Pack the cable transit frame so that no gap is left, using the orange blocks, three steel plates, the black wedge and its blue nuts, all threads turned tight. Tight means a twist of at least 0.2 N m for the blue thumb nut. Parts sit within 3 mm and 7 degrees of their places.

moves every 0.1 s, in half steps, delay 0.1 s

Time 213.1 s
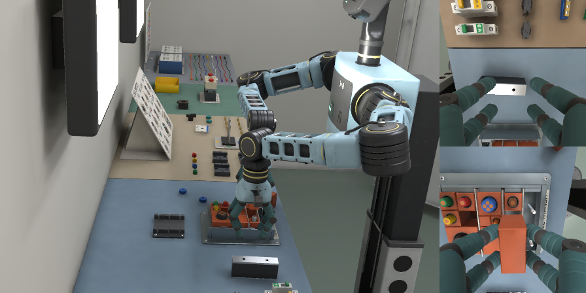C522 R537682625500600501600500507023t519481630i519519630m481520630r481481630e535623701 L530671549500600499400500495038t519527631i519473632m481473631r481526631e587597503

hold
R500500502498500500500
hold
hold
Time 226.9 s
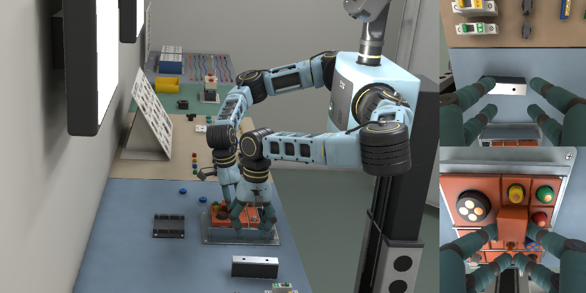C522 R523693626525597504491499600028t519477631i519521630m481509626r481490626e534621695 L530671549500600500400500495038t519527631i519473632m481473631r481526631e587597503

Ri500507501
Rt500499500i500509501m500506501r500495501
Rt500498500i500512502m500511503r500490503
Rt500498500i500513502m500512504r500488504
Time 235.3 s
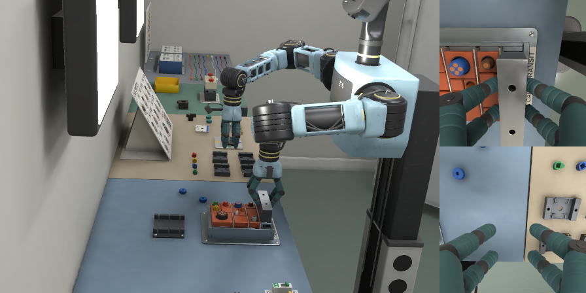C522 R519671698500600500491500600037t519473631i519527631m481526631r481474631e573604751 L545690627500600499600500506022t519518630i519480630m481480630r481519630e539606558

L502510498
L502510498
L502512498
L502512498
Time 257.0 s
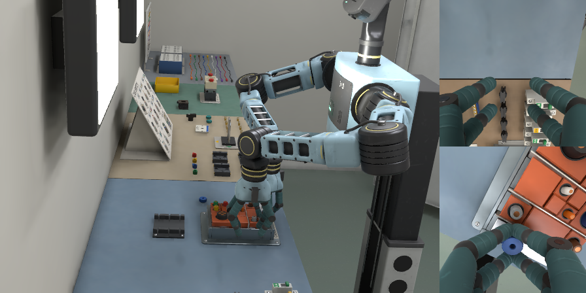C522 R546694617500600500451500587000t519494631i519505631m481505631r481494631e534623691 L529670550500600500600500506037t519527631i519474631m481473631r481526631e587597503

R502498502500638500500
R502500502500638500500
R502500502500638500500
R502498502500638502500
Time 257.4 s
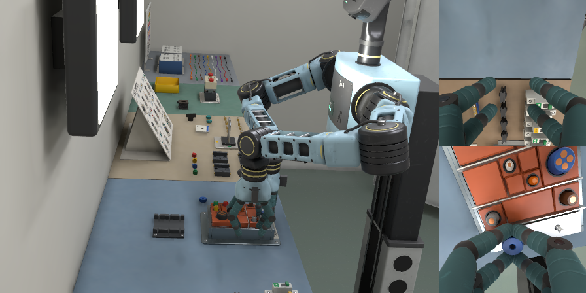C522 R546694617501600500529500596000t519494631i519505631m481505631r481494631e537630693 L529670550500600500600500506037t519527631i519474631m481473631r481526631e587597503

R502498502500638502500
R502498502500638502500
R502498502500638500500
R502498502500638500500
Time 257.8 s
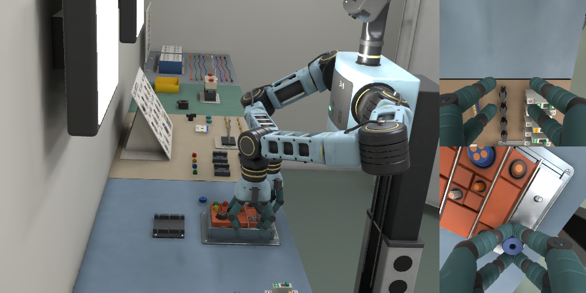C522 R546694617500600500589500545000t519494631i519505631m481505631r481494631e540636694 L529670550500600500600500506037t519527631i519474631m481473631r481526631e587597503

R502500502500638500500
R504500502500638500500
R504500502500638500500
R504498502500638500500
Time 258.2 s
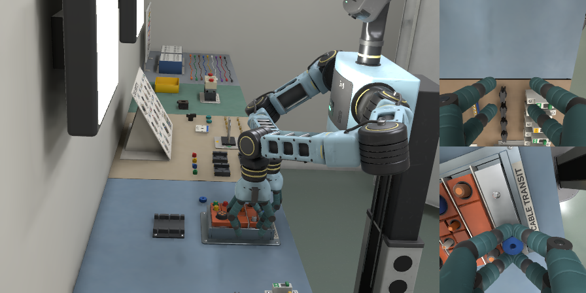C522 R546694617500600500594500467000t519494631i519505631m481505631r481494631e545642694 L529670550500600500600500506037t519527631i519474631m481473631r481526631e587596503

R502498502500636500500
R502500502502626502500
R502500504502608502500
R502500504500572500500i500483491m500483490
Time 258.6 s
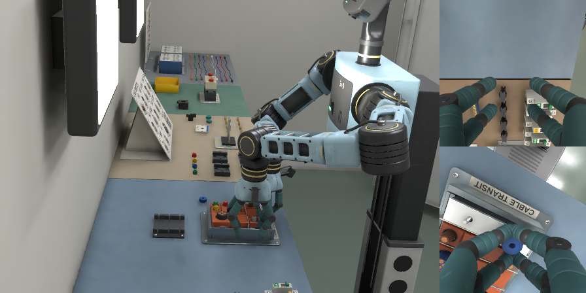C522 R546694617500600500538500408000t519496630i519503630m481503630r481496630e552650693 L529670550500600500600500506037t519527631i519474631m481473631r481526631e587596503

hold
R502500504500512500500
Rm500482490
Ri500483490
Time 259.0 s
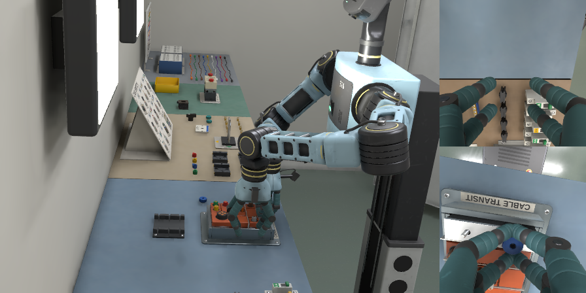C522 R546694617500600500523500403000t519496630i519503631m481504631r481497629e553652693 L529670550500600500600500506037t519527631i519474631m481473631r481526631e587596504

hold
R502500502500492500500t499508496i500485491m500484491r500514493
R502502502500480500500t499502499i500494496m500493496r500505497
R502502502500458500500t499494501i500505500m500504500r500495501
R502502502498436500500t500491502i500509501m500509501r500491502
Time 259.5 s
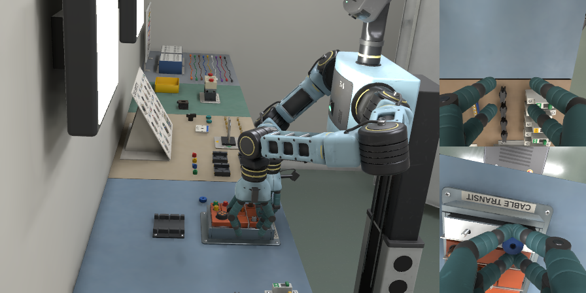C522 R546694617500600500527500404000t519496630i519503630m481504630r481497629e553651692 L529670550500600500600500506037t519527631i519474631m481473631r481526631e587596504

R502500502498410500500t500490502i500510502m500510502r500490502
R502500502500390500500t500495501i500509501m500509501r500491502
R502500502500376500500i500504500m500504500r500496500
R502500502500370500500i500501500m500501500r500499500
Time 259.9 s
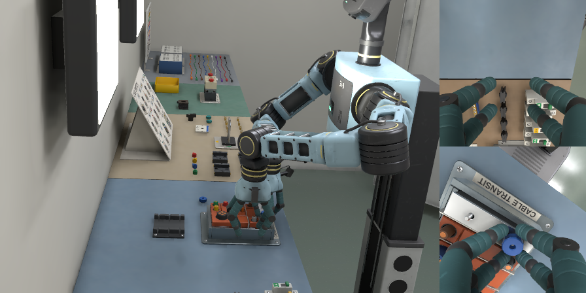C522 R546694617500600500567500426009t519487631i519512631m481512631r481488631e549647693 L529670550500600500600500506037t519527631i519474631m481473631r481526631e587596504

R502498502500366500500t500501500i500499500m500499500r500501500
R502498502500366500500r500501500
R502498502500364498500
R502498502500366498500
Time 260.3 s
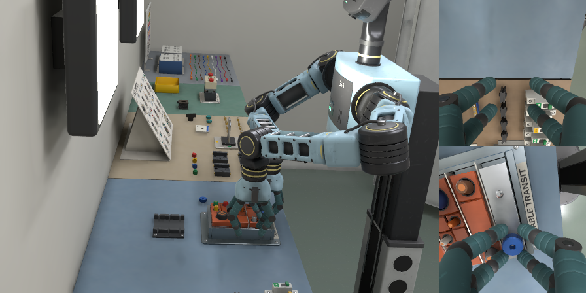C522 R546695617500600500600500493009t519488631i519513631m481513631r481487631e543641694 L529670550500600500600500506037t519527631i519474631m481473631r481526631e587597503

R502498502500366500500
R502498502500366500500
R502498502500364500500
R502500502500364498500
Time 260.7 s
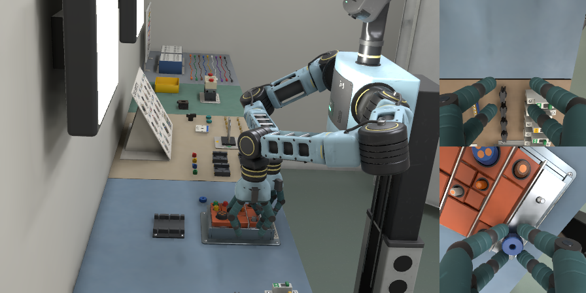C522 R546694617500600500575500566009t519488631i519513631m481512631r481487631e539634693 L529670550500600500600500506037t519527631i519474631m481473631r481526631e587596503

R502500502500366500500
R502500502498366500500
R502498502498366500500
R502498504500366498500
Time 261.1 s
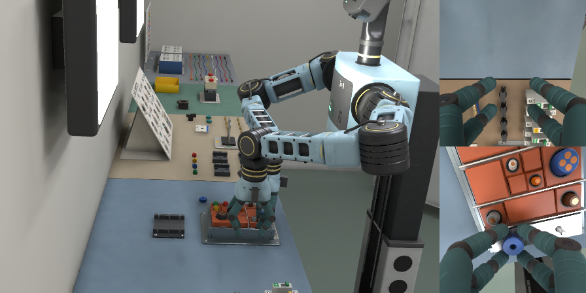C522 R546695617500600500497500600009t519488631i519513631m481512631r481487631e535626692 L529670550500600500600500506037t519527631i519474631m481473631r481526631e587597503

R502498502500366500500
R500498502500364500500
R502498502500364500500
R502500502500364500500
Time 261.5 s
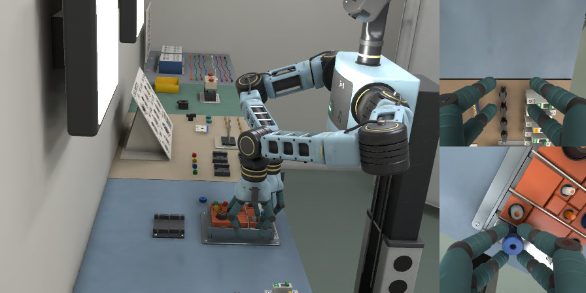C522 R546694617500600500434500575009t519488631i519513631m481512631r481487631e534622690 L529670550500600500600500506037t519527631i519474631m481473631r481526631e587597503

R502500502500366498500
R502500502500366500500
R502498502500366500500
R502498502500366500500
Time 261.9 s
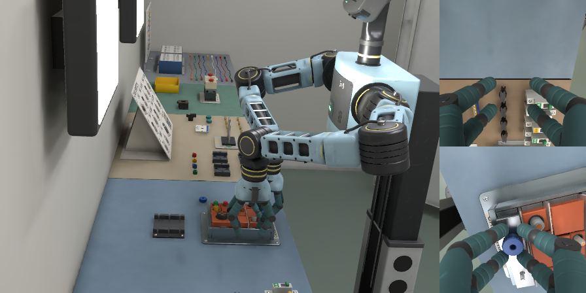C522 R546695617500600500400500497009t519488631i519513631m481512631r481487631e532616688 L529670550500600500600500506037t519527631i519474631m481473631r481526631e587597503

R502498502500366498500t500506500i500495500m500495500r500505500
R502498502500364498500
R502498502500372500500t500506500i500495500m500495500r500505500
R502500502500384500500t500504500i500495500m500495500r500505500
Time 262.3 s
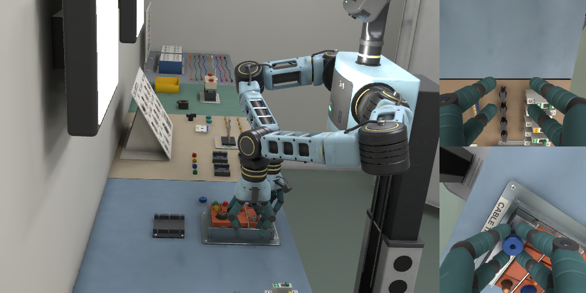C522 R546694617500600500432500427000t519493631i519509631m481509631r481491631e531611687 L529670550500600500600500506037t519527631i519474631m481473631r481526631e587596503

R502500502500430500500t500503498i500495498m500495498r500505498
R502500502500496500500t500509495i500487494m500488494r500512494
R502498502500560500500t500514493i500480490m500481490r500519490
R502498502500604500500t500510495i500486493m500486493r500514493
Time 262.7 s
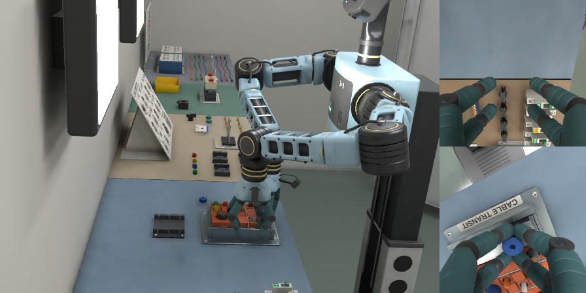C522 R546695617500600500462500407000t519495631i519507631m481506631r481493631e531610686 L529670550500600500600500506037t519527631i519474631m481473631r481526631e587596503

R502498502500626500500t500510496i500485493r500512494
R502498502500634500500t500512495i500484492m500486493r500513493e507534512
R502500502500638502500t500513494i500482490m500484491r500515492
R502500502500638502500i500481489m500483490r500516491
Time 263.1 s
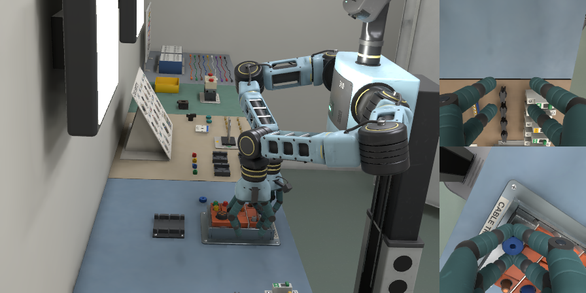C522 R546694617500600500414500450000t519495631i519506631m481504630r481497629e531614688 L529670550500600500600500506037t519527631i519474631m481473631r481526631e587596503

R502500502500638502500t500513493
R502500502500638500500
R502500502500638500500
R502500502500638500500
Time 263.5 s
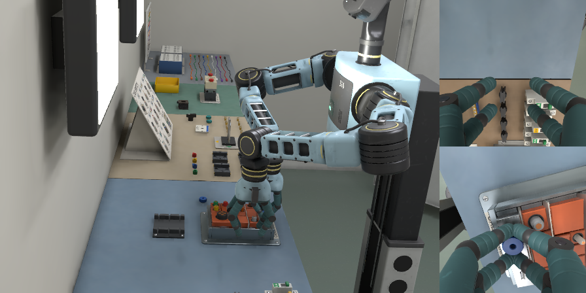C522 R546694617500600501404500527000t519496631i519506631m481505630r481497629e533619689 L529670550500600500600500506037t519527631i519474631m481473631r481526631e587596503

R502498502500638502500
R502498502500638502500
R502498502500638502500i500481490
R502500502500640500500
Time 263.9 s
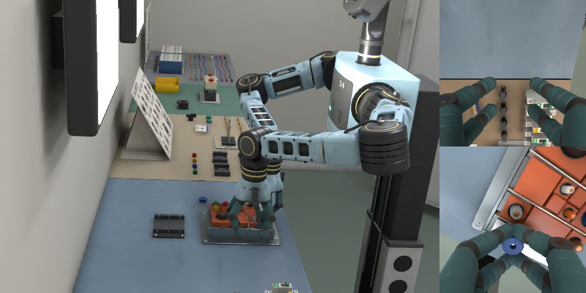C522 R546694617500600500453500588000t519496631i519506631m481505630r481497629e535624691 L529670550500600500600500506037t519527631i519474631m481473631r481526631e587596503

R502500502500640500500
R502500502500638500500m500482490
R502500504500638502500
R502500502500638502500
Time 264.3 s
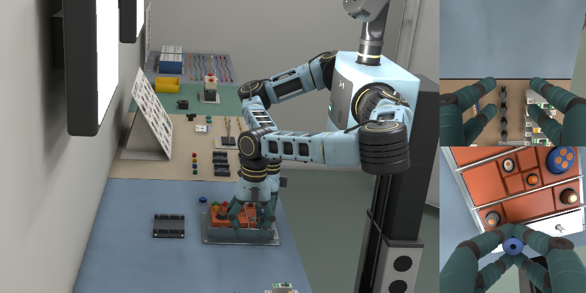C522 R546695617501600500540500592000t519496631i519506631m481505630r481497629e538632693 L529670550500600500600500506037t519527631i519474631m481473631r481526631e587596503

R502498502500638500500
R502498502500638500500
R502500502500638500500
R504500502502638500500
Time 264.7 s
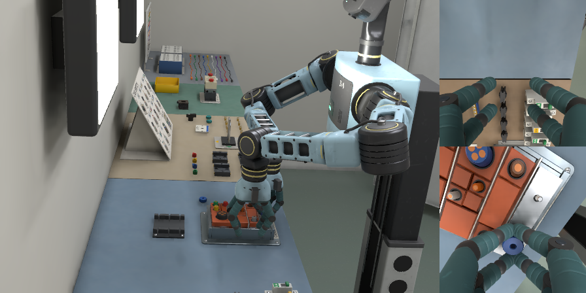C522 R546694617500600499590500544000t519496631i519506631m481505631r481497629e541636694 L529670550500600500600500506037t519527631i519474631m481473631r481526631e587596503

R504500502502638500500
R504498502500638500500r500515492
R504498502500638502500
R504498502500638502500
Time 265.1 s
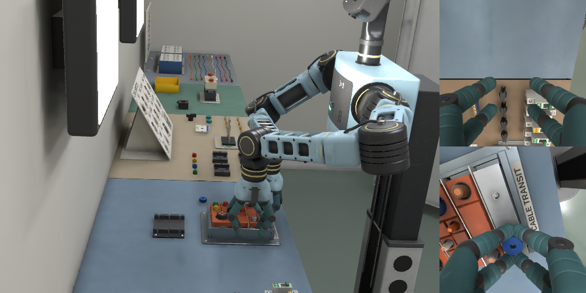C522 R546694617500600500594500466000t519496631i519506631m481505631r481497629e546643694 L529670550500600500600500506037t519527631i519474631m481473631r481526631e587596503

R504500502500632500500
R502500502500620500500
R502500502500590500500
R502500502500552502500
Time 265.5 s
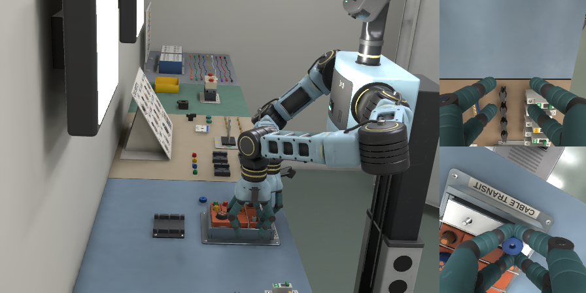C522 R546694617500600500543500410000t519496631i519506631m481505631r481497629e551650693 L529670550500600500600500506037t519527631i519474631m481473631r481526631e587596503

R502500502500522502500t500511495i500483492m500484492r500512494
Rt500509496i500486493m500487494r500510495
hold
hold
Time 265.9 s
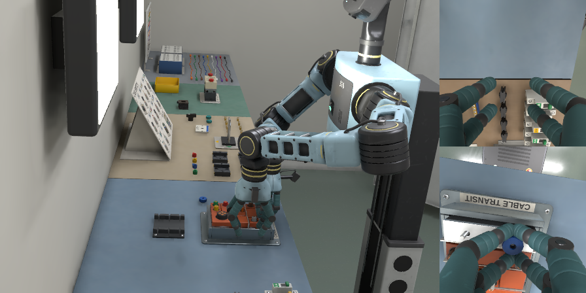C522 R546695617500600500522500402000t519496631i519506631m481505631r481497630e554651692 L529670550500600500600500506037t519527631i519474631m481473631r481526631e587596504

R502500502500486500500i500486493r500509495
R502500502500470498500t499505497i500491495m500492495r500505497
R502500502500446498500t499498499i500499498m500500498r500497500
R504500502500424498500t499493500i500505500m500507500r500491501
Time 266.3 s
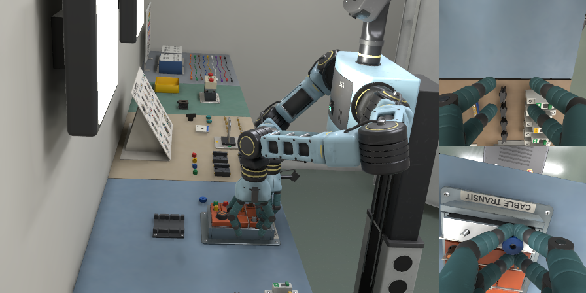C522 R546695617500600500528500404000t519496631i519507631m481505631r481497629e553651693 L529670550500600500600500506037t519527631i519474631m481473631r481526631e587596504

R504498502500400500500t500493500i500505500m500509501r500490501
R504498502500382500500m500509502r500491502
R502498504500370500500m500504501r500495501
R500500504500366500500r500499500
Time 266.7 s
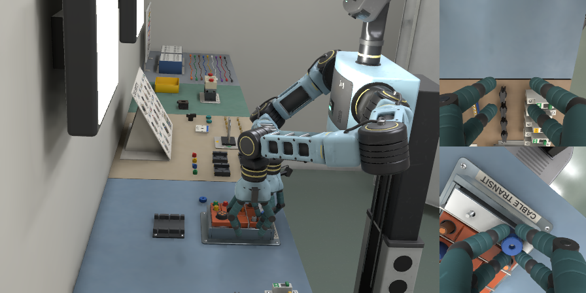C522 R546695617500600500572500431006t518489631i519511631m481511631r481488630e548646693 L529670550500600500600500506037t519527631i519474631m481473631r481526631e587596503

R500500502500366500500
R500498502500366498500r500501500
R502498502500366498500
R502498502500364498500
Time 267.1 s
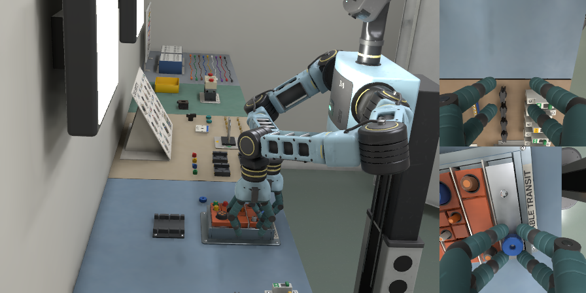C522 R546695617500600501600500502008t519488631i519512631m481513631r481487631e543640693 L529670550500600500600500506037t519527631i519474631m481473631r481526631e587596503

R502498502498364500500
R502498502498364500500
R502498502500366500500
R502500502500366500500
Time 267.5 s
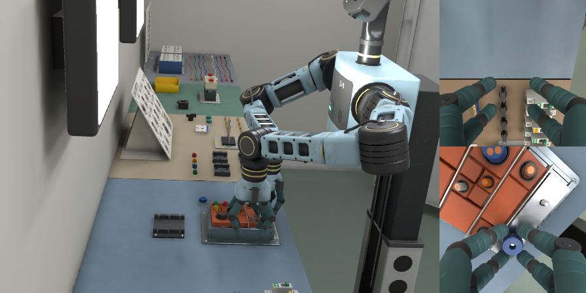C522 R546695617500600500569500572008t519488631i519512631m481513631r481488631e539633693 L529670550500600500600500506037t519527631i519474631m481473631r481526631e587596503

R502500502500366500500
R502500502500364500500
R502498502500364498500
R502498502500364498500
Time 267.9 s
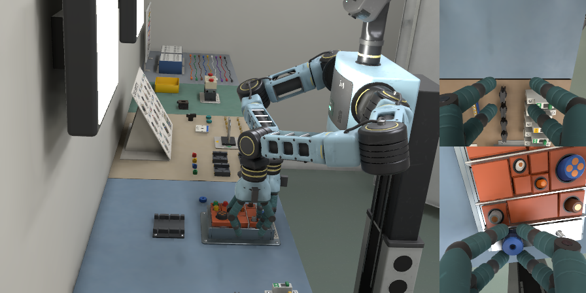C522 R546695617500600500498500600008t519488631i519512631m481513631r481488631e536627692 L529670550500600500600500506037t519527631i519474631m481473631r481526631e587596503

R502498502500366498500
R502498502500366500500
R502498502498366500500
R502498502498364500500
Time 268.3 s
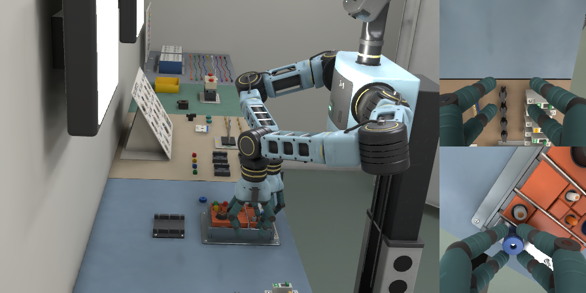C522 R546695617500600501428500569008t519488631i519512631m481513631r481488631e533621690 L529670550500600500600500506037t519527631i519474631m481473631r481526631e587596503

R502500502500364500500
R502500502500364500500
R502500502500366500500
R502498502500366498500t500504500i500495500m500495500r500505500
